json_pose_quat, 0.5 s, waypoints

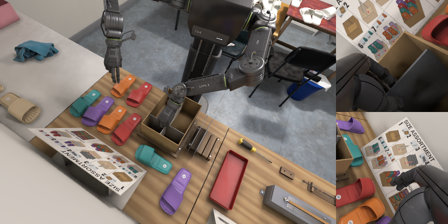R 521 -320 1087, 0 0 -100, 95 32 0, 81, tips 13 -8 104, 20 86 105, 5 87 105, -8 33 56, -18 33 50. L 589 -66 910, 10 4 -99, -95 29 -9, 2, tips 11 -30 105, 19 -45 106, 1 -43 105, -8 -36 47, -18 -35 43. Base. Camera 978 17 1690, -51 -9 -86, -35 93 11
{"right": {"position": [0.521, -0.320, 1.087], "rotation": [0.002, -0.585, -0.811, -0.001], "gripper": 0.081, "thumb": [0.013, -0.008, 0.104], "index": [0.020, 0.086, 0.105], "middle": [0.005, 0.087, 0.105], "ring": [-0.008, 0.033, 0.056], "little": [-0.018, 0.033, 0.050]}, "left": {"position": [0.589, -0.066, 0.910], "rotation": [0.052, -0.595, 0.802, -0.015], "gripper": 0.002, "thumb": [0.011, -0.030, 0.105], "index": [0.019, -0.045, 0.106], "middle": [0.001, -0.043, 0.105], "ring": [-0.008, -0.036, 0.047], "little": [-0.018, -0.035, 0.043]}, "base": [0.000, 0.000, 0.000]}

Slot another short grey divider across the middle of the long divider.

{"right": {"thumb": [0.013, -0.008, 0.105]}, "left": {"position": [0.589, -0.066, 0.909], "gripper": 0.021, "thumb": [0.012, -0.022, 0.104], "index": [0.019, -0.056, 0.105], "middle": [0.003, -0.056, 0.105], "ring": [-0.008, -0.034, 0.053], "little": [-0.017, -0.033, 0.047]}}
